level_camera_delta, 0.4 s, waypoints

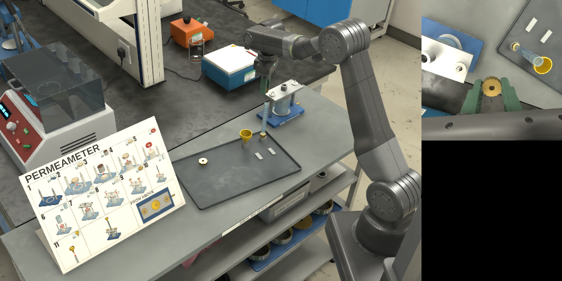R 204 956 1405, -1 100 -1, -40 -1 -92, 27. Base. Camera 1140, 1 65 76, 100 -1 0

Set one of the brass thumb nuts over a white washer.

R591499586501448500473 B500500500
